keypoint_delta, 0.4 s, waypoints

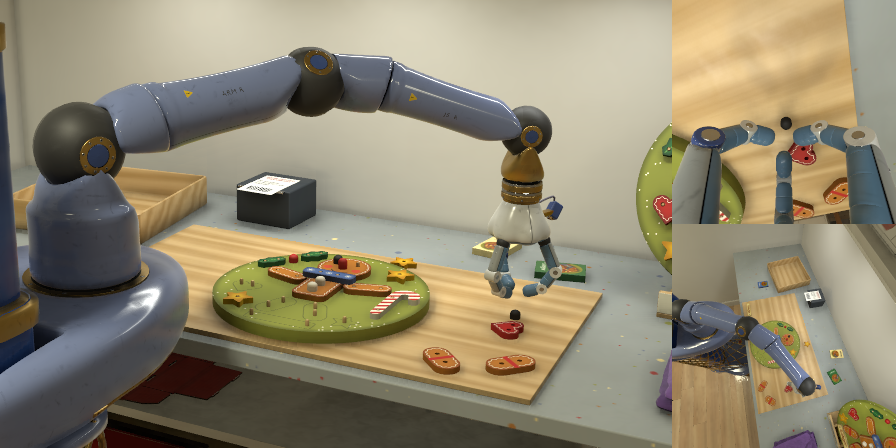R 280 602 1561, 0 100 -1, 26 -1 -97, 23, tips 0 -20 133, 17 10 133, -17 10 133. Base. Camera 650, 0 30 95, 100 -2 0

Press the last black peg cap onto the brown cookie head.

R500507500502501501502501501t500500500i500500500m500500500 B500500500
